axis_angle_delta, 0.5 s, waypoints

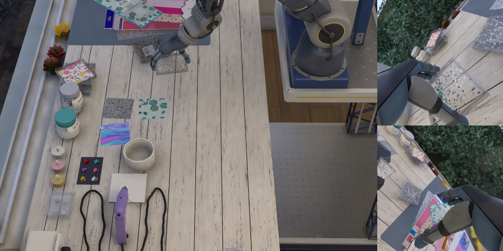R 569 -134 267, 0 0 -100, 100 0 0, 81, tips 13 -10 103, 18 89 104, 3 90 105, -11 90 102. L 650 61 90, 5 1 -100, -99 -14 -5, 81, tips 13 19 99, 17 -91 104, 3 -91 105, -10 -90 102. Camera 535 1540 1416, 3 -67 -74, -100 -2 -2

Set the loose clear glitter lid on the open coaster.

right position: 0.0 0.0 0.0
left position: 0.2 0.1 0.1; rotation: 0.32 -0.42 0.85 0.3; thumb: -0.2 -0.4 0.1; index: 0.0 0.3 0.1; middle: 0.1 0.2 0.1; ring: 0.0 0.2 0.0
